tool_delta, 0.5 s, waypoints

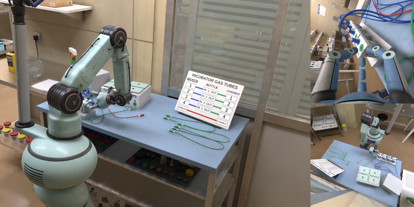R -340 790 1699, -81 35 47, 30 94 -18, 24, tips 0 -20 147, 17 10 146, -17 10 146. Base. Camera 897, 2 42 91, 100 -5 0

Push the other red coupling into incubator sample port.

R497480552501499501505t500501499i505497502m493497503 B500500500
